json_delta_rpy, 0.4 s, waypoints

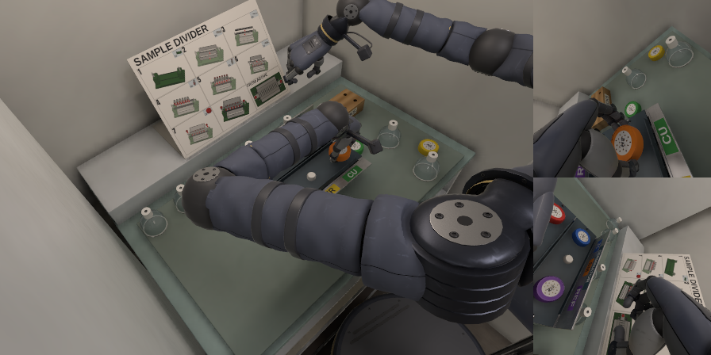R 680 35 233, 34 -4 -94, 4 100 -2, 17, tips 17 24 106, 17 69 108, 6 44 74, -10 40 66, -21 39 59. L 484 33 139, 13 6 -99, -41 91 1, 49, tips 15 -13 124, 24 -76 125, 7 -77 125, -10 -42 56, -22 -42 51. Base. Camera 18 456 836, 55 -24 -80, -48 -88 -6

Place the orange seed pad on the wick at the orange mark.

{"right": {"position": {"x": -0.3, "y": 0.0, "z": 0.1}, "rotation": {"roll": 0.0, "pitch": -0.1, "yaw": 0.1}, "thumb": {"thumb_x": -0.1, "thumb_y": 0.1, "thumb_z": -0.1}, "index": {"index_x": -0.2, "index_y": 0.0, "index_z": 0.0}, "middle": {"middle_x": 0.4, "middle_y": 0.1, "middle_z": -0.2}, "ring": {"ring_x": -0.1, "ring_y": 0.7, "ring_z": -0.8}, "little": {"little_x": 0.7, "little_y": 0.2, "little_z": -0.3}}, "left": {"position": {"x": 61.6, "y": 74.7, "z": -5.3}, "rotation": {"roll": -0.3, "pitch": 0.0, "yaw": -14.5}, "grip": 0.36, "thumb": {"thumb_x": 1.2, "thumb_y": -11.7, "thumb_z": -1.8}, "index": {"index_x": -0.6, "index_y": 5.9, "index_z": -0.7}, "middle": {"middle_x": -0.2, "middle_y": 5.8, "middle_z": -1.8}, "ring": {"ring_x": -0.2, "ring_y": -0.2, "ring_z": -0.1}, "little": {"little_x": 0.7, "little_y": 0.8, "little_z": 0.6}}}
